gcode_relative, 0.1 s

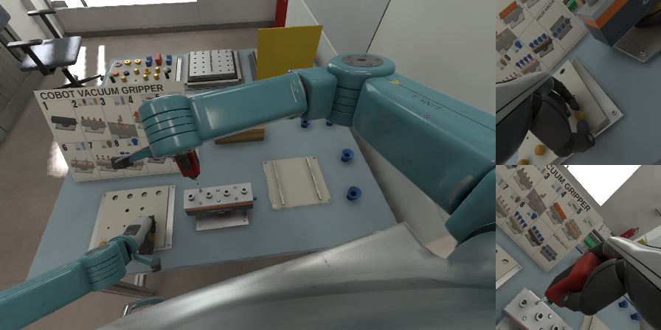R 414 21 265, 0 1 -100, 100 -9 0, 35, tips 17 20 124, 22 70 125, 7 70 125. L 347 188 13, 0 0 -100, -98 17 0, 11, tips 18 -28 106, 18 -66 108, 6 -43 74. Base. Head -17 56. Camera 87 -21 674, 53 -17 -83, -30 -96 0

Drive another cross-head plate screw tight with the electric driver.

T1 G91 G1 X0.0 Y0.0 Z0.0 A0.0 B0.0 C0.0 S20.2
T2 G91 G1 X0.0 Y0.0 Z0.0 A0.0 B0.0 C0.0 S11.5
